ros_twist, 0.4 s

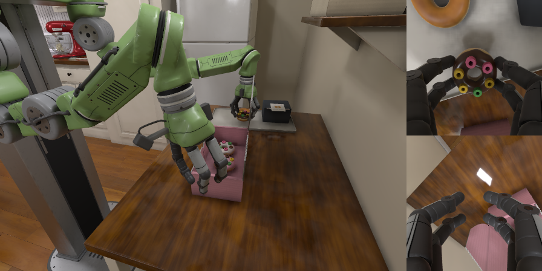R 597 -262 175, 24 0 -97, -73 66 -18, 26, tips 18 -21 147, 18 21 146, -18 21 147, -18 -21 147. L 658 336 49, 0 0 -100, 92 -40 0, 51, tips 19 34 146, 18 -33 146, -18 -34 146, -18 35 146. Base. Camera 670 -565 444, -20 85 -49, 98 21 -3

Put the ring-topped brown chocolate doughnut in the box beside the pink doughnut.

right_twist: {linear: {x: -0.002, y: 0.000, z: 0.001}, angular: {x: 0.00, y: 0.00, z: 0.00}}
right_gripper: {position: 0.026}
right_thumb: {thumb_x: 0.000, thumb_y: 0.000, thumb_z: 0.000}
right_index: {index_x: 0.000, index_y: 0.000, index_z: 0.000}
right_middle: {middle_x: 0.000, middle_y: 0.000, middle_z: 0.000}
right_ring: {ring_x: 0.000, ring_y: 0.000, ring_z: 0.000}
left_twist: {linear: {x: -0.100, y: -0.166, z: 0.149}, angular: {x: -0.01, y: -0.03, z: 0.16}}
left_gripper: {position: 0.036}
left_thumb: {thumb_x: 0.000, thumb_y: 0.000, thumb_z: 0.000}
left_index: {index_x: 0.000, index_y: -0.003, index_z: 0.000}
left_middle: {middle_x: 0.000, middle_y: -0.003, middle_z: 0.001}
left_ring: {ring_x: 0.000, ring_y: 0.003, ring_z: 0.000}
cmd_vel: {linear: {x: 0.000, y: 0.000}, angular: {z: 0.000}}
